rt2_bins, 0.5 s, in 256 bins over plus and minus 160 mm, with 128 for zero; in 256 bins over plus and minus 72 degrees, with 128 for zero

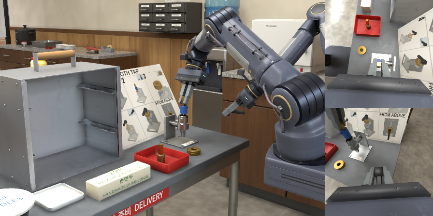R 481 -125 109, 67 31 -68, 42 -91 0, 23. L 568 37 169, -1 47 -89, 100 0 -1, 11. Base. Camera -307 1131 486, 65 -72 -24, -74 -67 0

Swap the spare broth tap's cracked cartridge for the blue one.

0 128 128 128 128 128 128 255 128 129 127 128 128 128 255 128 128 128
